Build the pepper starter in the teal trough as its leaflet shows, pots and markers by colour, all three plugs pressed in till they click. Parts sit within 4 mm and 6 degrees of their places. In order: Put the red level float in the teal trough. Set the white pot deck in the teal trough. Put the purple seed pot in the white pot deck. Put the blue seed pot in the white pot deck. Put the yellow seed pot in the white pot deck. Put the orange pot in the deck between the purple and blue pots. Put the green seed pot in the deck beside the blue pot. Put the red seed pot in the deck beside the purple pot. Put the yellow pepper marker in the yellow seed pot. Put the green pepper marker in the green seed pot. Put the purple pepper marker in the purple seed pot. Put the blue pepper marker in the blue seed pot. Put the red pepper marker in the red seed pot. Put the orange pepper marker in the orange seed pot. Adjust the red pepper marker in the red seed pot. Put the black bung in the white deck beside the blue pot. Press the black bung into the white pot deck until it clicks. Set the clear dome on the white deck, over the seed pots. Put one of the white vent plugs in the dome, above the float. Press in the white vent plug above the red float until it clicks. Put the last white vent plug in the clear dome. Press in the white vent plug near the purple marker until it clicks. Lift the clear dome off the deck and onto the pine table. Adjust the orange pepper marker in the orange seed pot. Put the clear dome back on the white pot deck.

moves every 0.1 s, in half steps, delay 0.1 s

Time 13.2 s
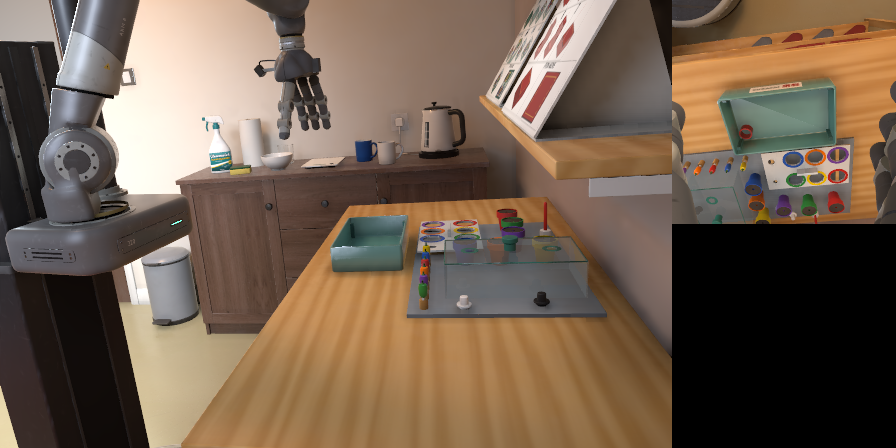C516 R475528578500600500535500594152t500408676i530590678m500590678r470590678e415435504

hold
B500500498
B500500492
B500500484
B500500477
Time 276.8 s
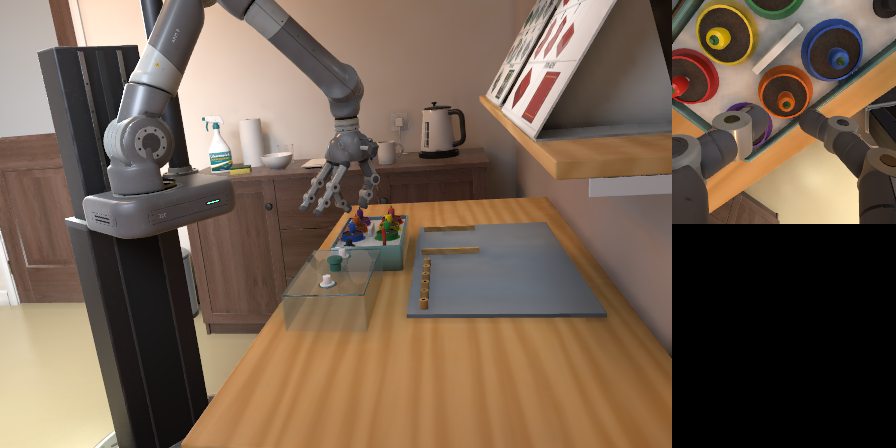C516 R504576572502600501417502445024t500475676i530623659m500522678r470625657e429442572

R500518497
R500526497
R498530499i500502498m500499500
R500528500t500503499i500500499m500495498r500497503
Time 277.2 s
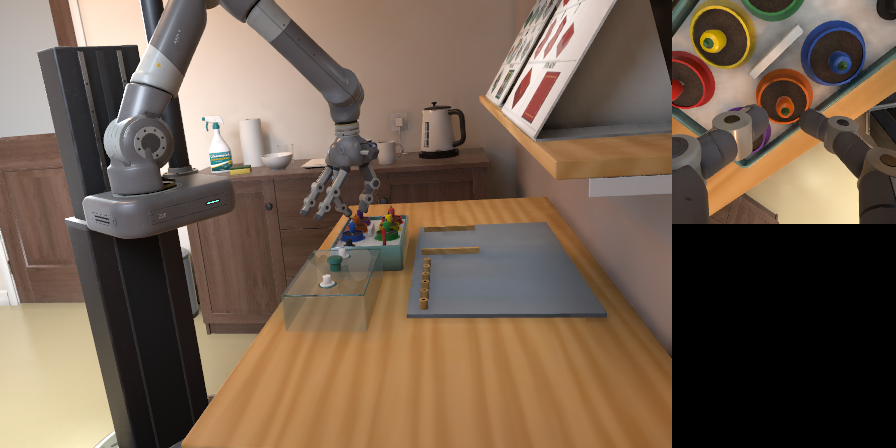C516 R504580572502600501417502445024t500475676i530623659m500522678r470625657e431443572

R500520500t500502500i500502498m500498500r500500501
R500510500t500503499i500502498m500496499r500498502
Ri500501499r500496504
R500500500t500500501i500505496m500501501r500501499
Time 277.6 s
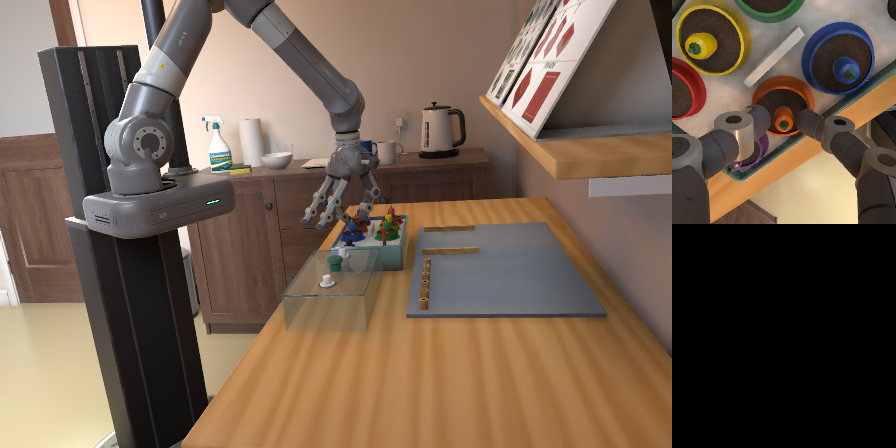C516 R504585572502600501417502444019t500477675i530620661m500520678r470624658e433445574

Rt500502501m500498501r500503497
Rt500503501i500505495m500497501
Rt500505500m500495500
Rt500502500m500499500
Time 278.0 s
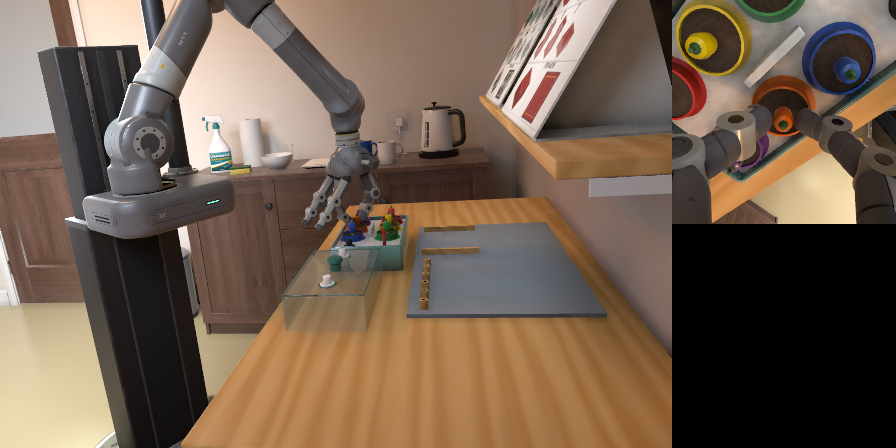C516 R504585572502600501417502444016t500479676i530622659m500518678r470624658e433445574

Rt500503499i500502498m500495498r500497502
Rt500502499i500501499r500493506
Rt500504499i500499500m500493498r500493506
Ri500499501m500494498r500494505
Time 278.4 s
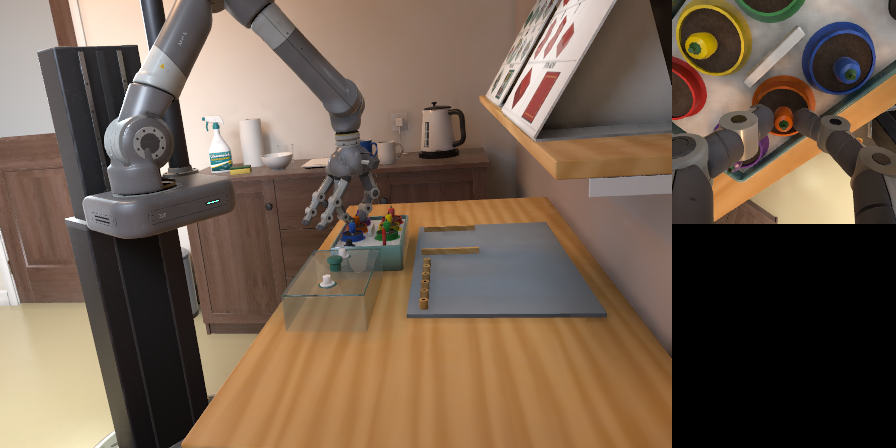C516 R504585572502600501417502444014t500480676i530619662m500517678r470622659e433445574

Rr500493505
Ri500502499r500494504
hold
hold
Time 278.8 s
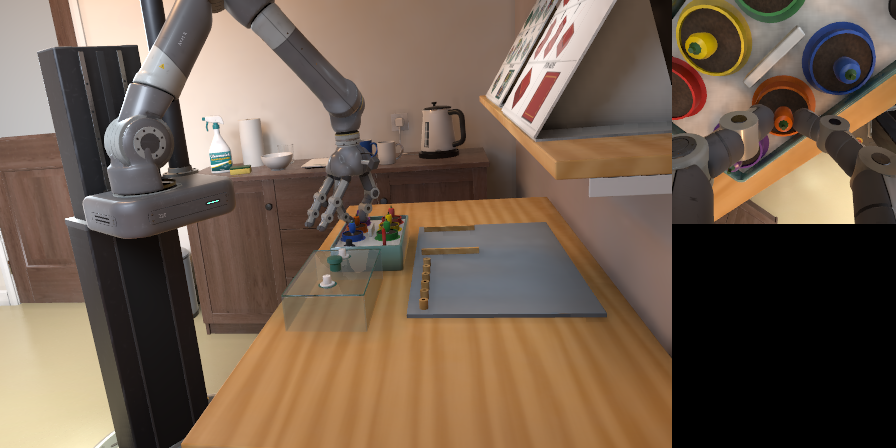C516 R504585572502600501417502444013t500480676i530617664m500516678r470613666e433445574

Ri500499500r500498501
R500500500497500500500
R499500502496500499500i500497502r500499501
R500498503496500499500i500495503
R499498502496500499500
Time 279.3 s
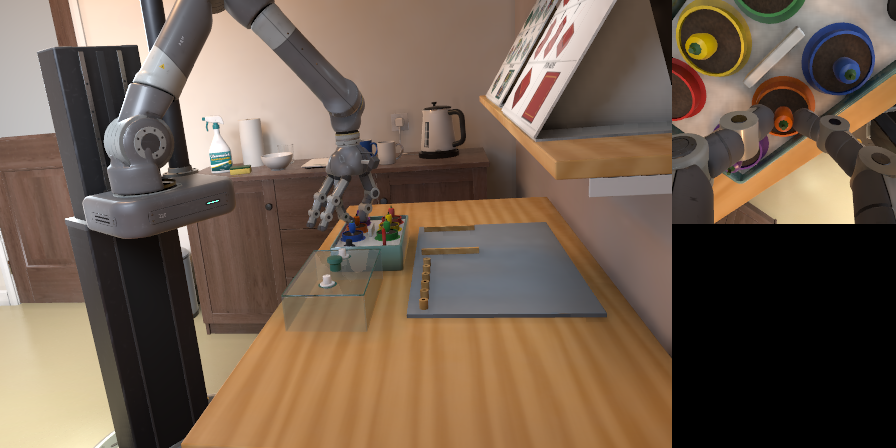C516 R504585572502600499417501445013t500480676i530615665m500516678r470611667e433445575

R499500502496500499500
R499500502496500499500
R500500503496500499500
R499500502496500499500
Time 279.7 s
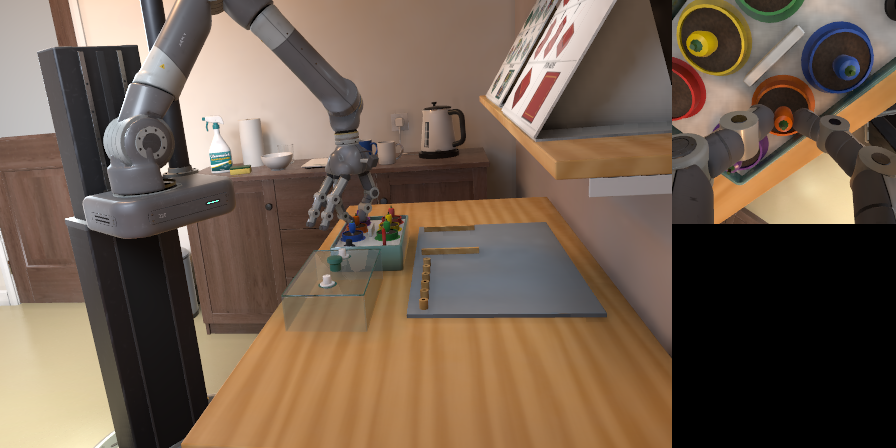C516 R503585572503600496417500444013t500480676i530610668m500516678r470611668e432445577

R499500502496500499500
R499500502496500499500
hold
R500500500496500499500
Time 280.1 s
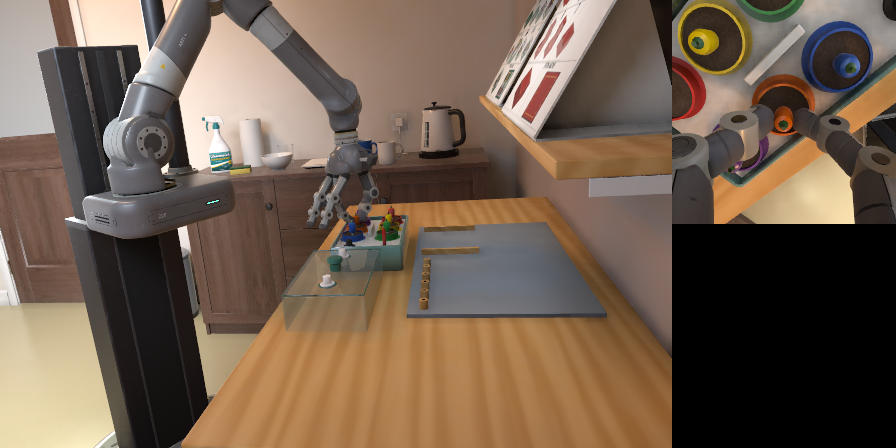C516 R503585573503600493417499445013t500480676i530610668m500516678r470611668e431446579

hold
hold
R500500500
hold
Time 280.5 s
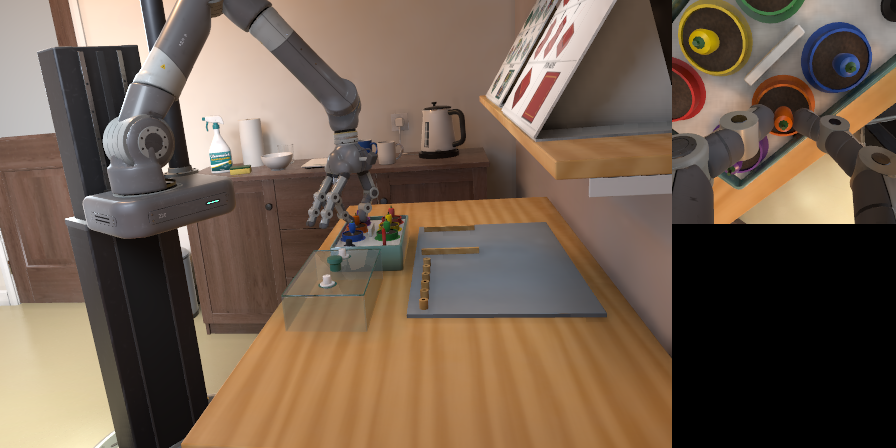C516 R503585573504600491417498445013t500480676i530610668m500516678r470611668e431446580

R499500502
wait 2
Rt500502499m500497499
Rt500499500m500499500
Rt500498500m500502500
Rt500497500m500503500
Rt500496500m500504500
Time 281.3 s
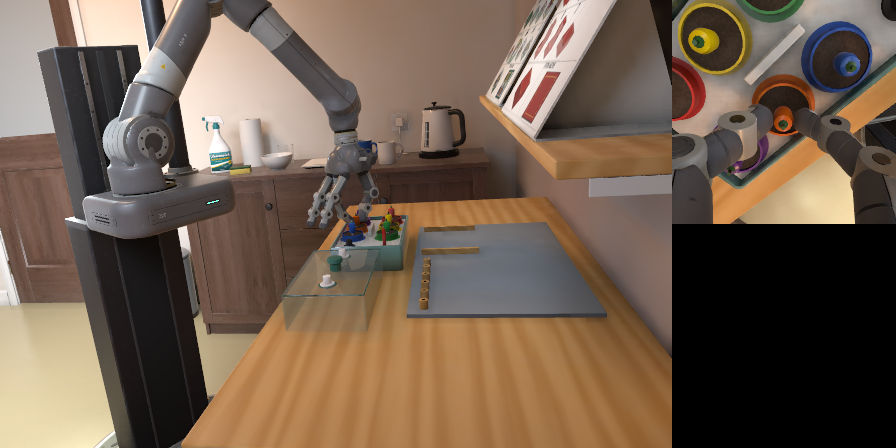C516 R503585573503600491417498445016t500479676i530610668m500518679r470611668e431446580

Ri500501499m500504500r500501499
Ri500507495r500507495
Ri500510493r500510492
Ri500511492r500511492
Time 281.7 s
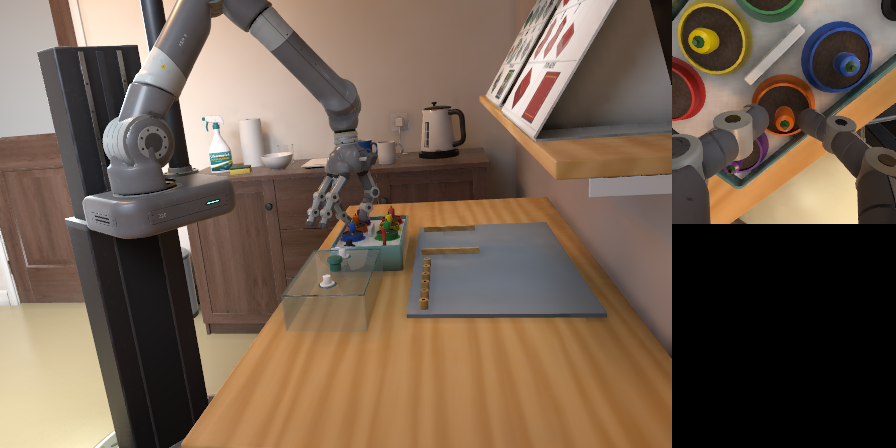C516 R503585573503600491417498445023t500475676i530614665m500522679r470614665e431446580

Rt500500499r500508494
Ri500505496
Rr500501499
hold
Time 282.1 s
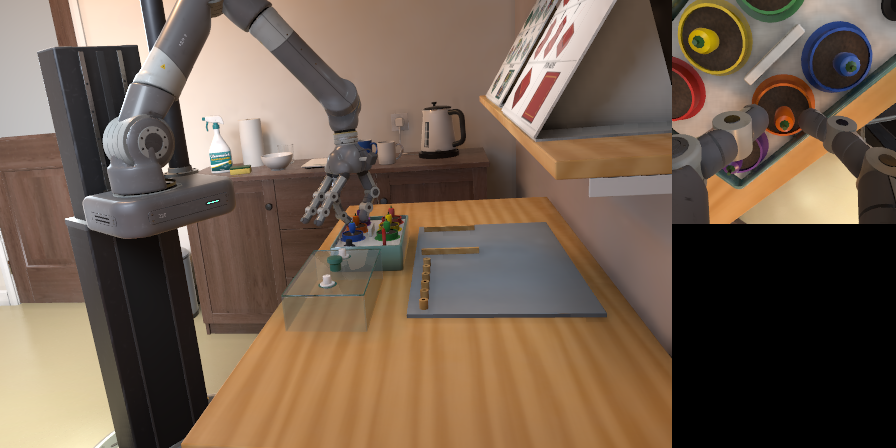C516 R503585573503600491417498445024t500475676i530623658m500522679r470624658e431446580

Ri500501499r500501499
hold
R500494500r500503497
R500482500
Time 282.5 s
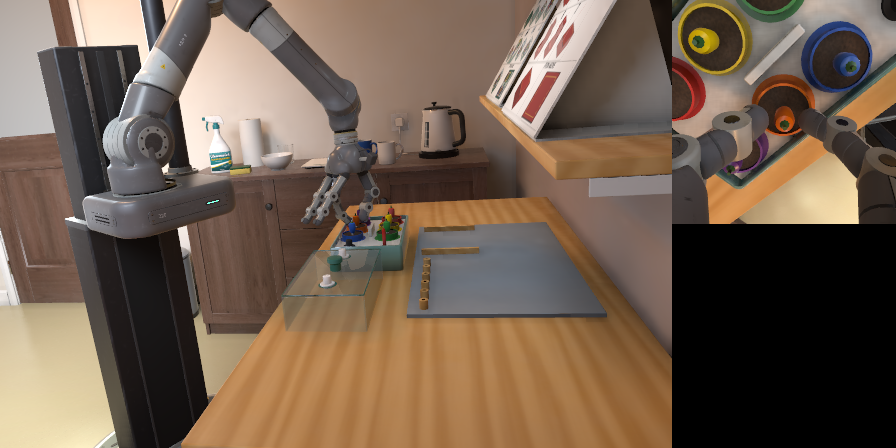C516 R503584573503600491417498445024t500475676i530624657m500522679r470623659e431446580

R500472500
R498466499r500503497
R499466489t500492500m500508499
R495474471t500490500m500510499
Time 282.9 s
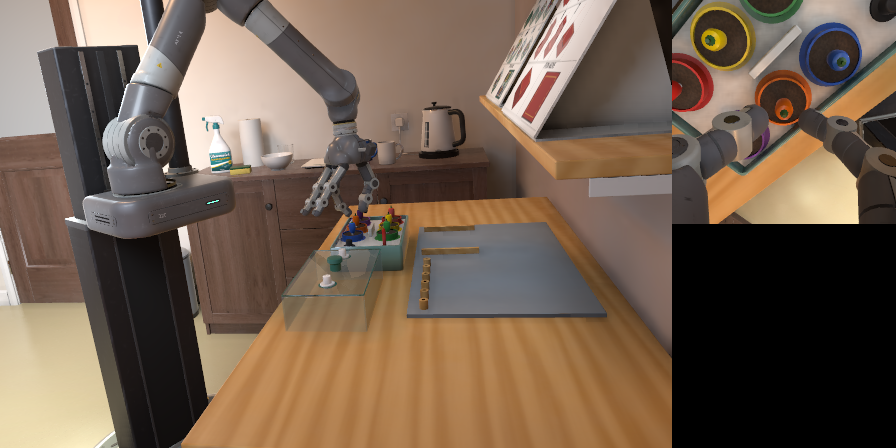C516 R503578573504600491417498445024t500475676i530624657m500522679r470622659e428444578

R493482447m500509500
R488490423502500501500
R485496408503500502500
R485498401
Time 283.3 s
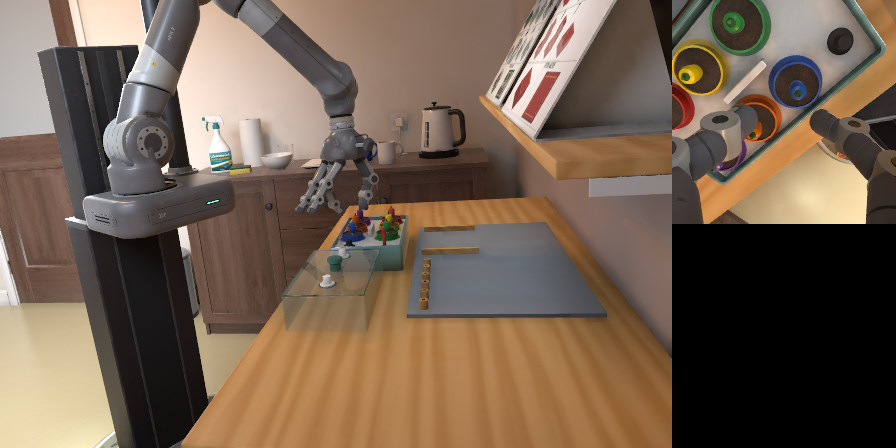C516 R501575559503600492417498444042t500466676i530624657m500532678r470622659e426440572

R485498401504500501500
R485498401
R485496398503502502500
R485496401503500502500
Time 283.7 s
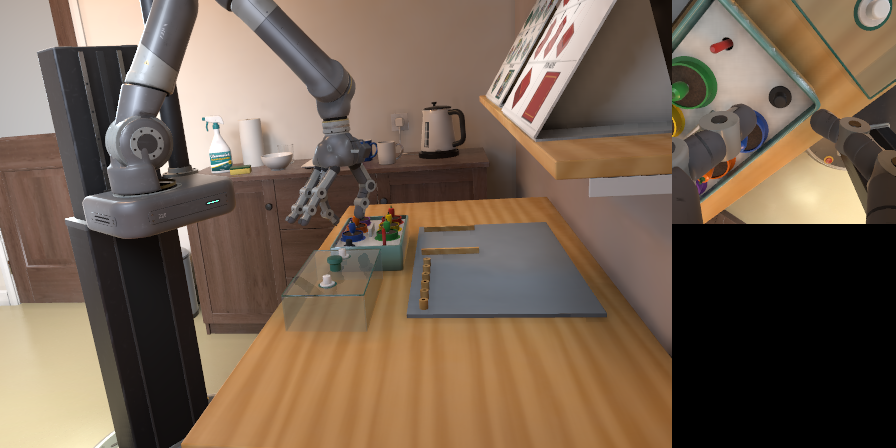C516 R498574537502600495417499444043t500465676i530624657m500532678r470622659e427438561

R485498401503500502500
R484498399
R485498401502500501500
R485498401503500502500
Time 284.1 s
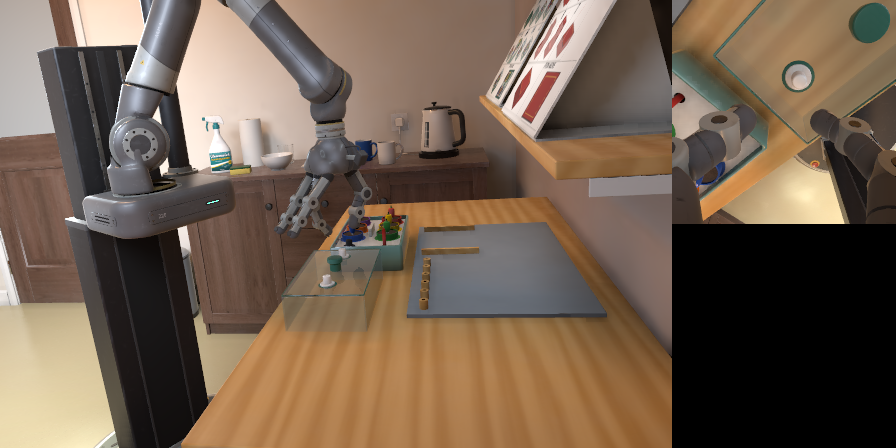C516 R494574515501600498417500444043t500465676i530624657m500532678r470622659e430438552

R485500408
R488506420
R491510443500500500500
R496518466
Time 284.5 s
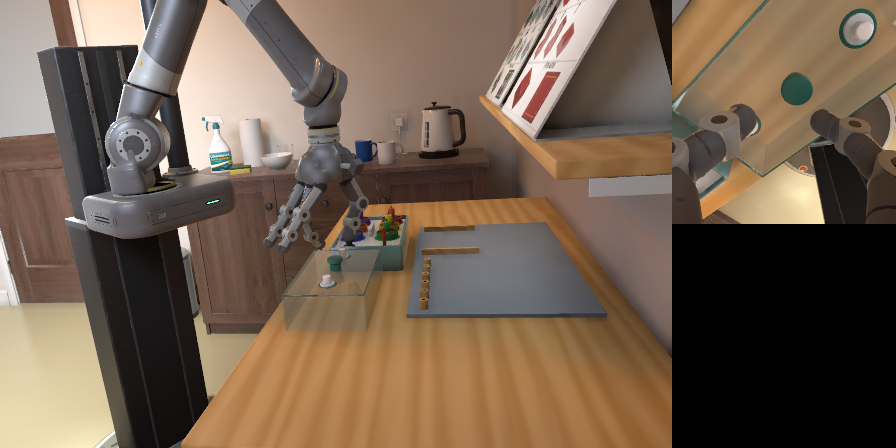C516 R492574496500600500417500444043t500465676i530624657m500532678r470622659e434440544

R498516483e517510498
Re509506504
hold
hold
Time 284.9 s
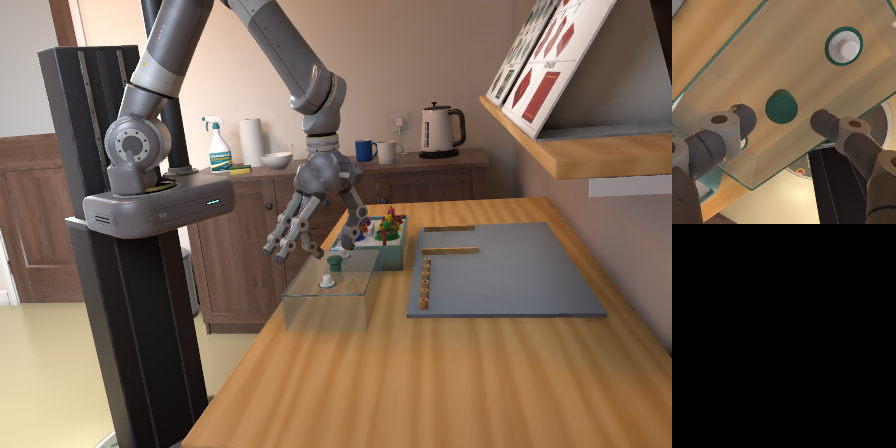C516 R491577492500600500417500444043t500465676i530624657m500532678r470622659e438442543

hold
R502506501
R502514501
R502520501502502501500
R499524502t500502500m500498500r500503497
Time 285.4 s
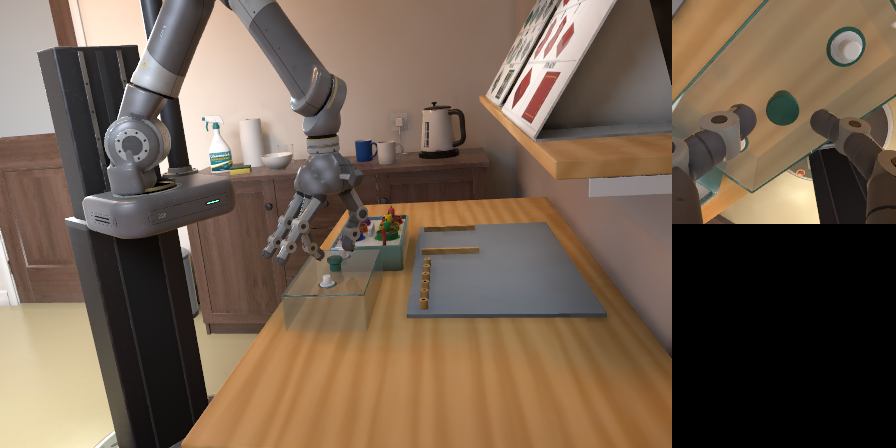C516 R491578492500600500417500444043t500465676i530624657m500532678r470622659e439442543

R500522500t500504499i500499501m500492498r500502498
R500516500t500502500i500501500m500498500r500503497
R500508500t500506499i500498502m500491498r500502498
Rt500500501i500500499m500503501r500505496
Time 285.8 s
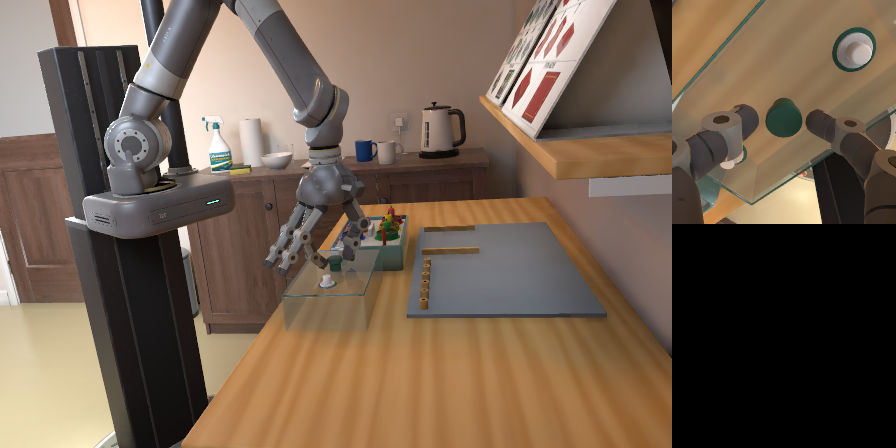C516 R491583493499600500416499445036t500468675i530625657m500527677r470621660e442444542

hold
Rt500503501i500503497m500497501r500503497
Rt500505500m500496500r500501499
Rm500495500
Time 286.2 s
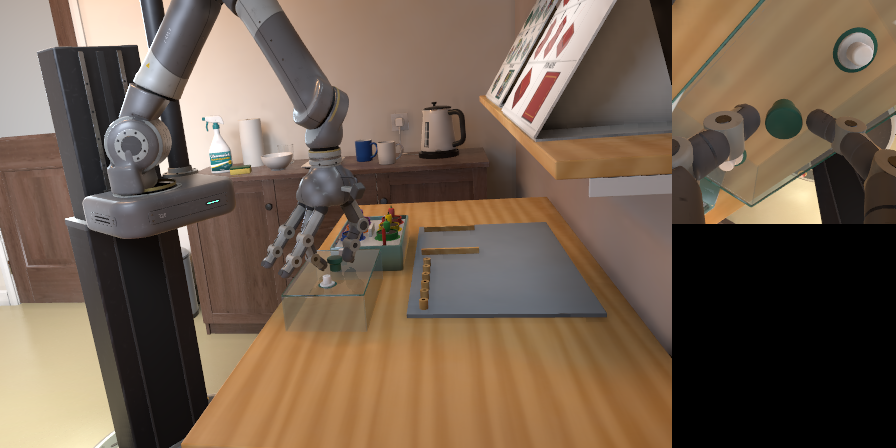C516 R491583493499600500416500445033t500470676i530620661m500527678r470625657e443444542

Rt500505500m500495500
Rt500501500m500499500
Rt500507498i500502498m500489496r500496503
Rt500514495i500498501m500478491r500493506
Rt500519492i500494505m500472487r500493506
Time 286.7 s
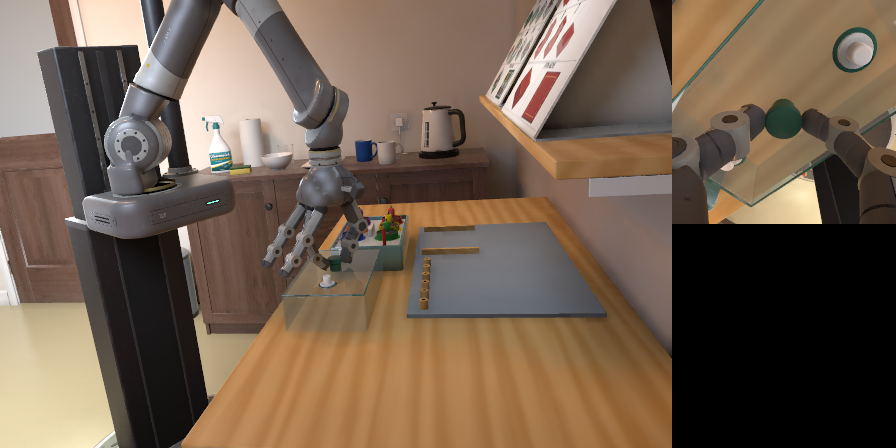C516 R491583493499600500416500445025t500474676i530620661m500522678r470623659e443444542

Rt500518493i500493505m500473488r500492506
Rt500519493i500495504m500472488r500492506
Ri500496503r500492506
Ri500499501r500492505
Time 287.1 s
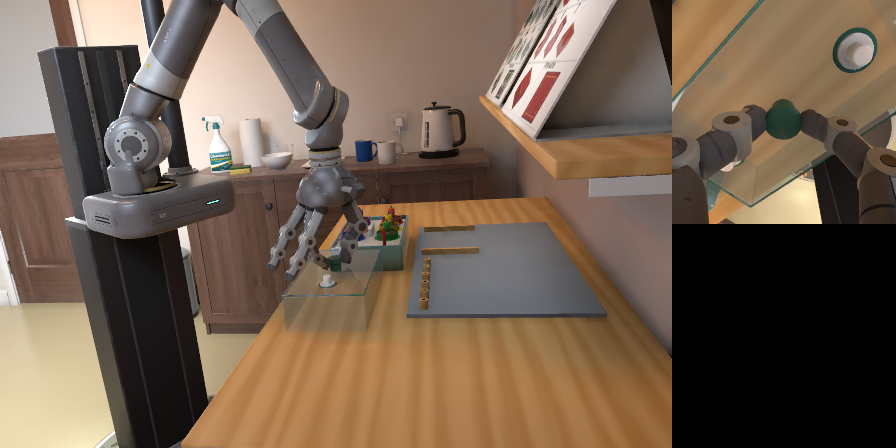C516 R491584493499600500416500445023t500475675i530610669m500522677r470615665e443444542

Rr500492505
R500492500i500499500r500492505
R500480500r500492505
R498460499i500499501r500493504
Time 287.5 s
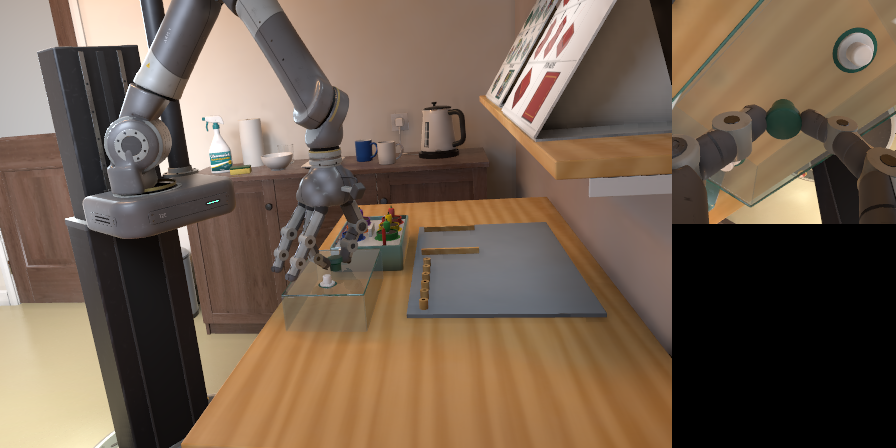C516 R491583493499600500416499445023t500475675i530608670m500522677r470605671e442444542

R498442499i500495503
R502424507
R507412523i500498501r500498501
R513418543i500498501
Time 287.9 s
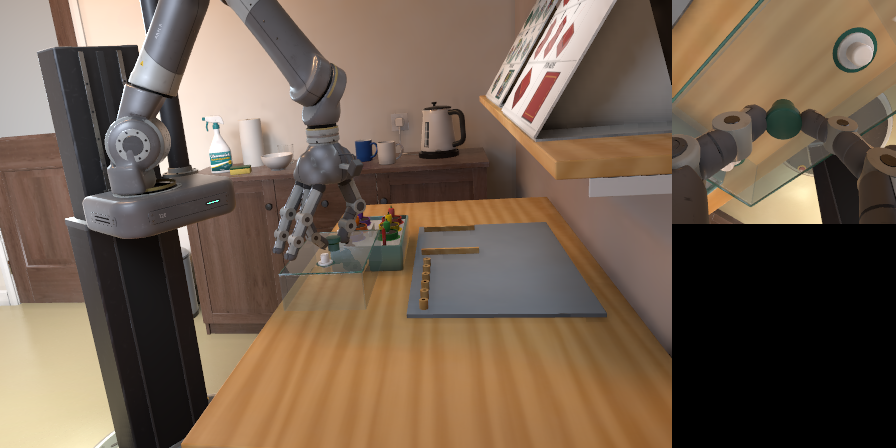C516 R492571493500600500416500445023t500475675i530604673m500522677r470599675e434439544

R519434565
R525450582
R528464592i500498501r500499500
R528476595
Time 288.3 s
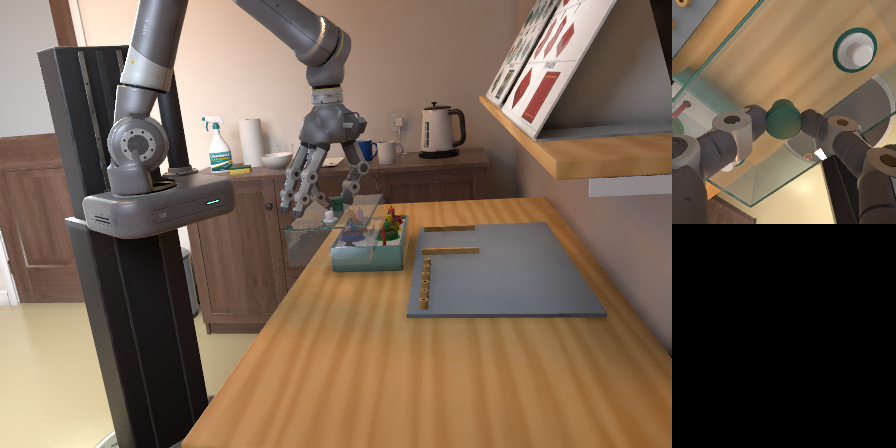C516 R496556507500600500416500445023t500475675i530602673m500522677r470598676e422434547

R528482595
R530486596i500498501r500498501
R527490596
R527492596
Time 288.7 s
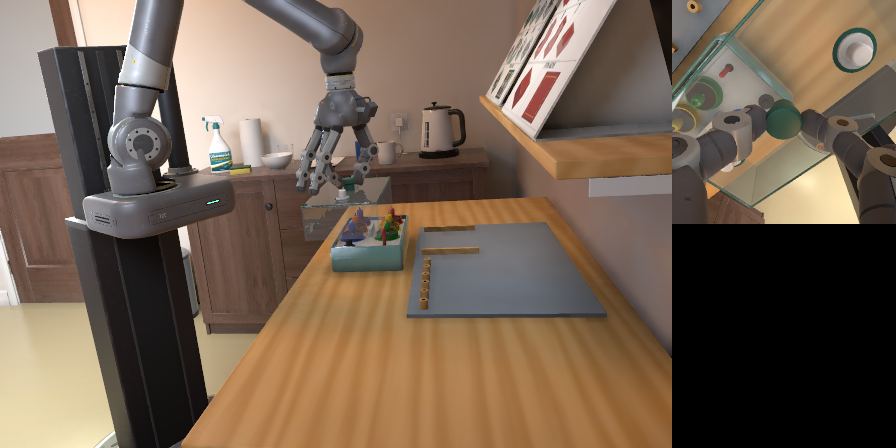C516 R503552531499600500416499445023t500475675i530601674m500522677r470596676e420434553

R529494597501498498500
R529498597
R528504595
R525518582502500501500e526518542
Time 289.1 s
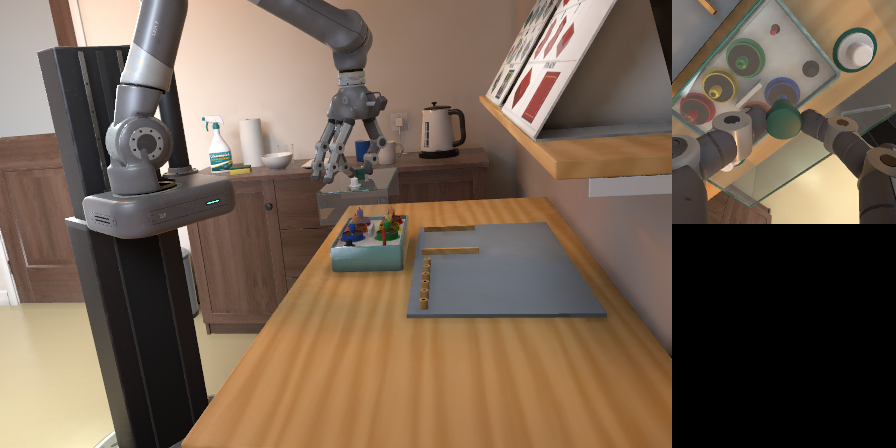C516 R508551550500600500417499445023t500475675i530600674m500522677r470595677e422435558

R518534562
R511544539
R505546514
R500542500
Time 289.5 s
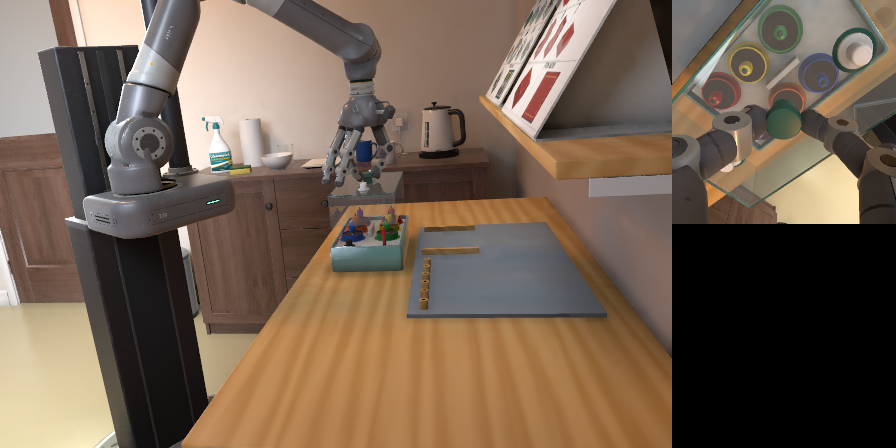C516 R513559564498600500417499444023t500475675i530600675m500522677r470595677e429440567

R498534499
R498522499
R498508499
hold
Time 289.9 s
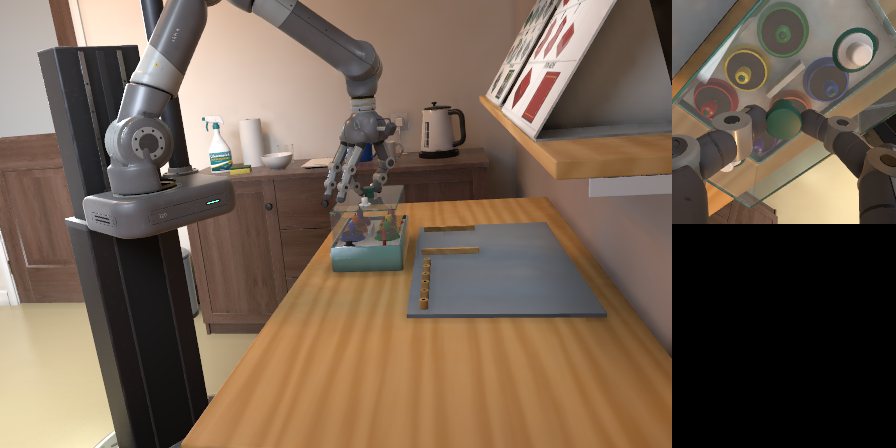C516 R513566564499600500417499445023t500475675i530600675m500522677r470595677e431442568

hold
hold
R501502498
R501508498500498503500
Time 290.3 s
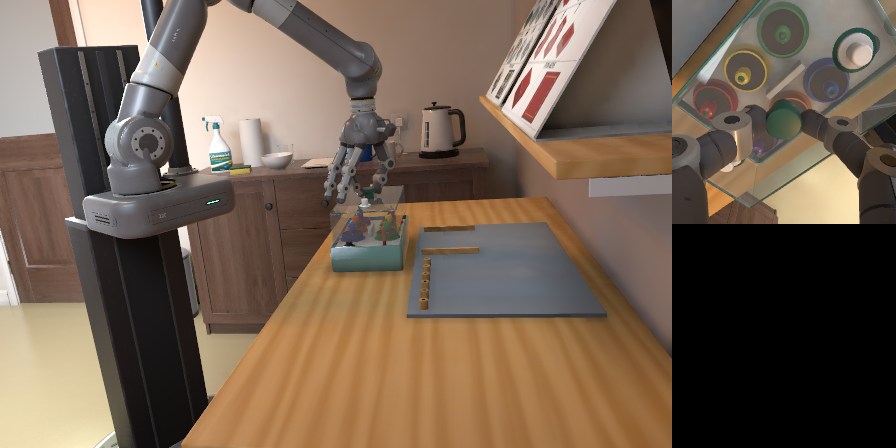C516 R513566564499600500417499445023t500475675i530600675m500522677r470595677e431442568

R501512498
R501512498500500500500
R498512499
R498510499
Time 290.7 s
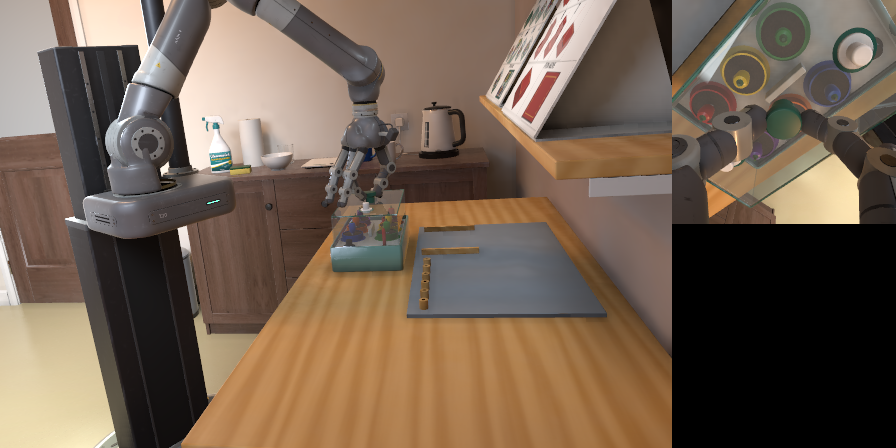C516 R513569564498600501417498444023t500475675i530600675m500522677r470595677e433443569

R500506500
hold
hold
hold
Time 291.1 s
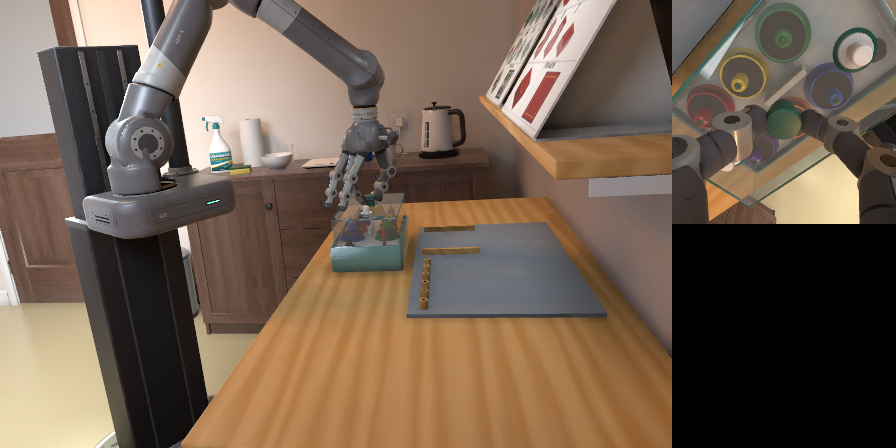C516 R513570564498600501417499444023t500475675i530600675m500522677r470595677e434444569

hold
hold
R498500499t500512496i500499500m500481493
Rt500503499i500499500m500495499
Rt500499500i500501500m500501500
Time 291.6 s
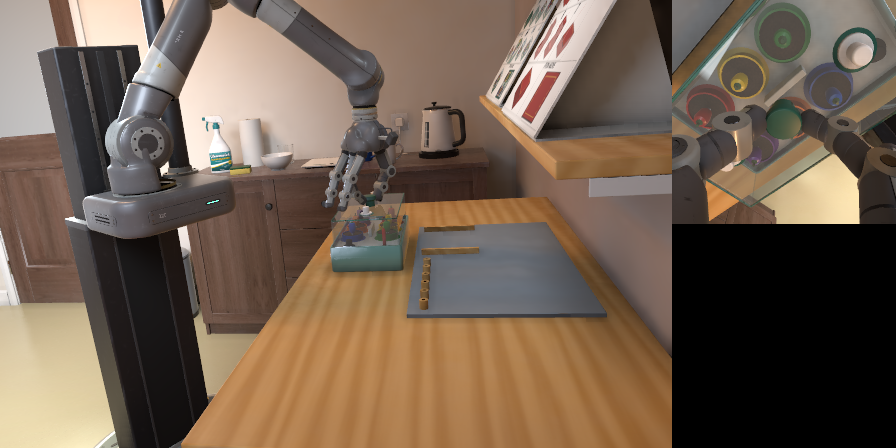C516 R513571564498600501417499444023t500475675i530599675m500522678r470595677e434444569

R500498500t500498500i500501500m500502500
Rt500497500m500503500
Rt500495500i500503498m500505500r500504498
Rt500495500i500513492m500505500r500517491
Ri500518488r500517491
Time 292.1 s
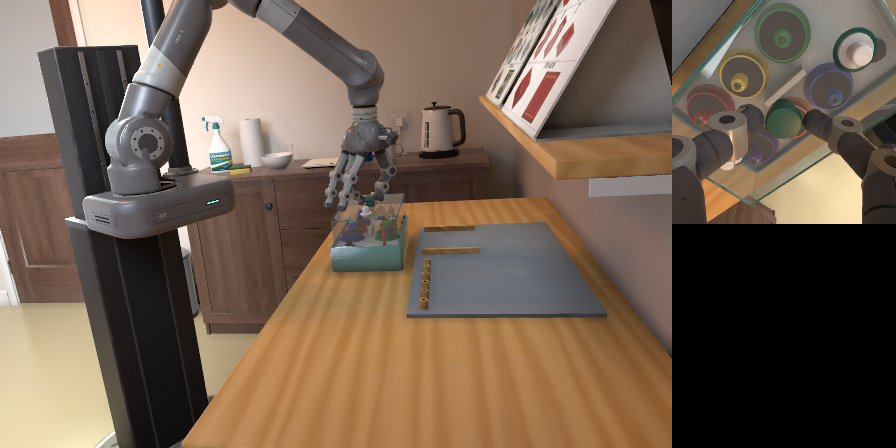C516 R513570564498600501417499444033t500471676i530601674m500527678r470597676e434444569

Ri500518487r500516490
Rr500511492
Ri500508493r500509493
Rr500509492
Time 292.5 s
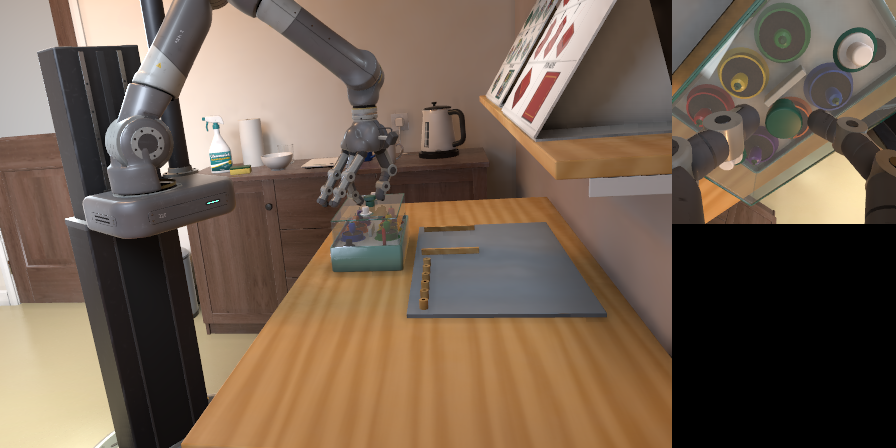C516 R513570564498600501417499444038t500468676i530621661m500530678r470616664e434444569

Rr500507494
hold
Ri500501499
R500496500
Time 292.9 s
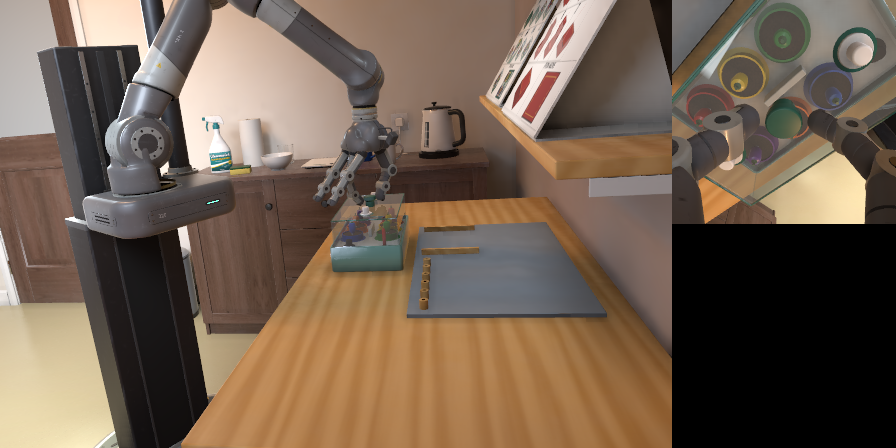C516 R513570564498600501417499444038t500468676i530624657m500530678r470625657e434444569

R500484500
R500468500t500494500m500506500
R500452500
R502438494
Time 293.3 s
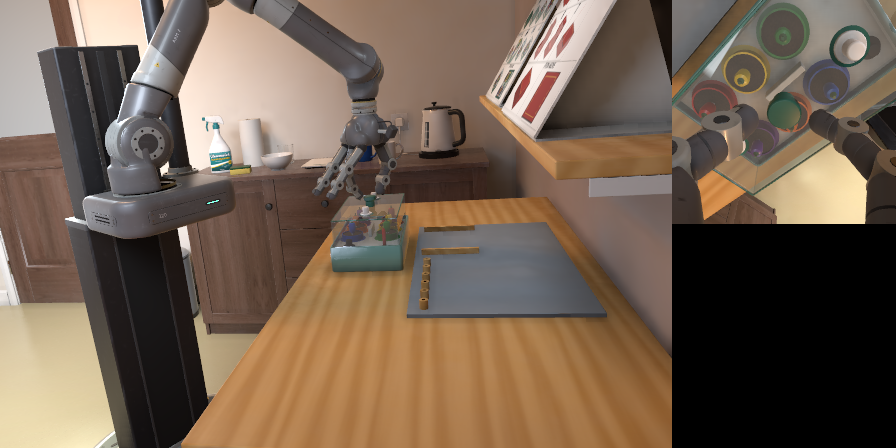C516 R513565564498600501417499444043t500466676i530624657m500532678r470625657e432442568

R509422484
R519416472
R530432455
R533454450
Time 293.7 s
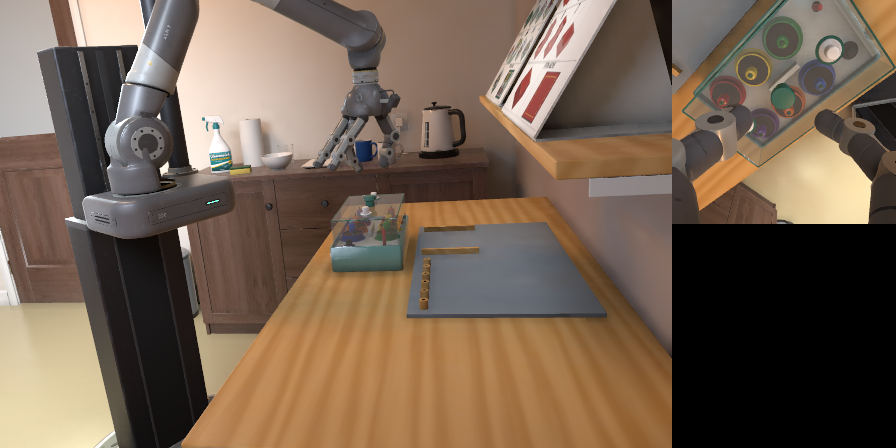C516 R516548559499600501417499444050t500462676i530625657m500535678r470625657e427439564

R529472459
R518484473
R509494489
hold
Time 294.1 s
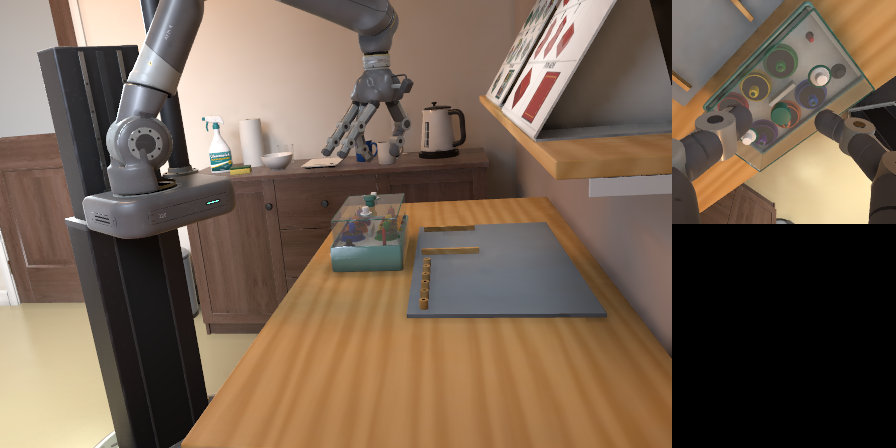C516 R521543552498600501417499444050t500462676i530625657m500536678r470625657e430440561

hold
R498500499
hold
hold
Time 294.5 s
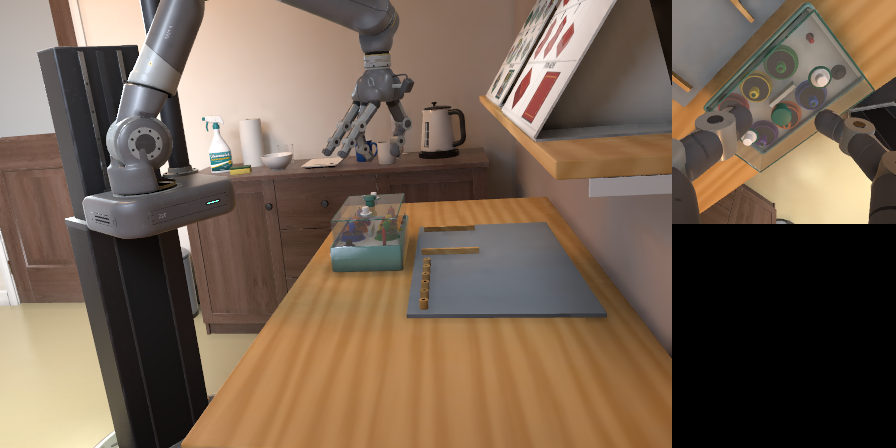C516 R521543552498600501417499444050t500462676i530625657m500536678r470625657e430440561

hold
hold
hold
hold
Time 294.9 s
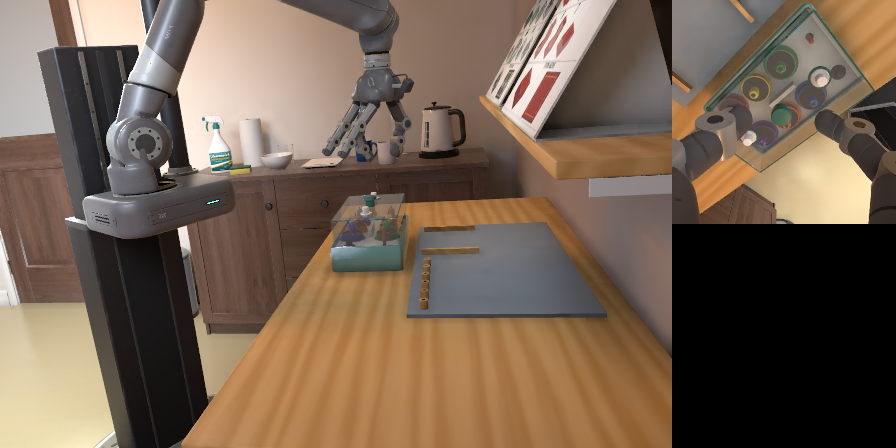C516 R521543552498600501417499444050t500462676i530625657m500536678r470625657e430440561

hold
hold
hold
hold
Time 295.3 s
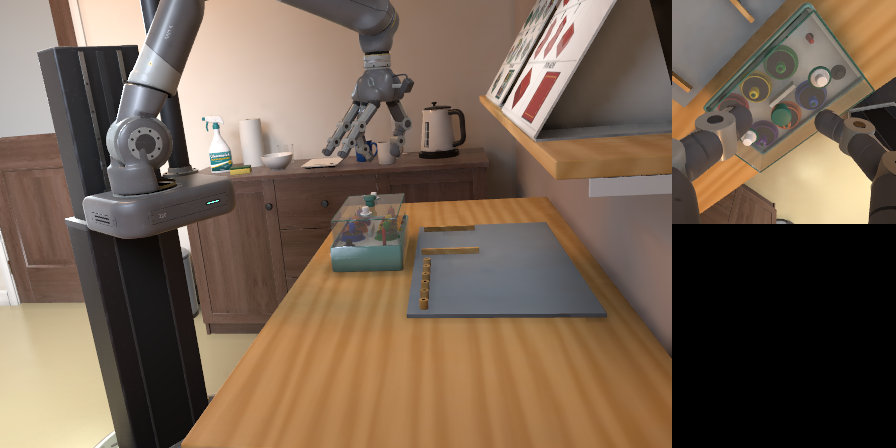C516 R521543552498600501417499444050t500462676i530625657m500536678r470625657e430440561

done
